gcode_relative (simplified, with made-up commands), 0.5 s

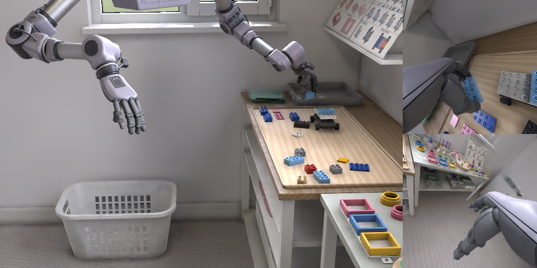R 397 -406 254, 0 0 -100, 100 0 0, 96, tips 15 -12 123, 26 105 124, 5 106 125, -16 106 122, -40 102 103. L 255 606 113, -1 0 -100, 12 -99 0, 57, tips 14 -12 124, 24 -84 125, 5 -84 125, -12 -43 56, -28 -40 51. Base. Camera 1596 -1207 732, -70 63 -34, 67 74 -1

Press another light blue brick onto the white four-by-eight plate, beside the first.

T2 G91 G1 X42.4 Y-6.4 Z8.3 A-0.2 B0.1 C-19.7 S42.6
T2 M100 (thumb) 1.1 0.2 0.1
